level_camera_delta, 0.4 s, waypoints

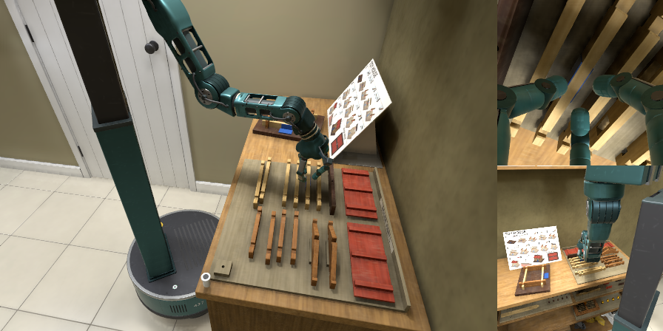R 195 642 758, 0 100 0, -98 0 18, 28, tips 0 -22 152, 19 11 152, -19 11 152. Base. Camera 704, 0 62 78, 100 0 0

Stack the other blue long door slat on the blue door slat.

R502521501500500500501t500500500i500500500m501500500 B500500500
